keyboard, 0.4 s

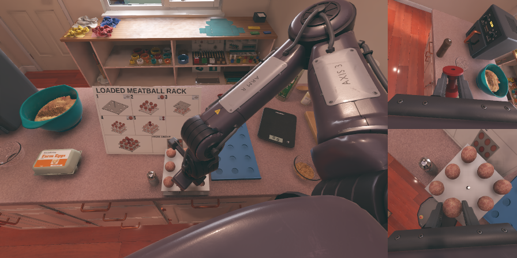R -30 564 225, -23 95 20, 65 0 76, 38. L -632 346 116, -63 67 39, 16 -38 91, 21. Base. Head -23 53. Camera 692, 0 80 60, 100 0 0

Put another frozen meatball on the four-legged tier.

R> d1 f8 s1 x4 L> x11
